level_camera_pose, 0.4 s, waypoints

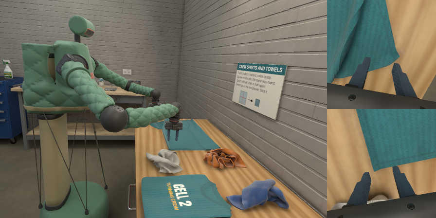R 94 510 1225, 0 100 0, 99 0 14, 42. L -47 506 1704, 0 100 0, -99 0 -14, 42. Base. Camera 1387, 2 24 97, 100 -7 0
R524627556500600500599500514042 L488626676500600500401500486042 B500500500

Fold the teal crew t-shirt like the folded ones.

R524636556500600500599500514045 L488636674500600500401500486045
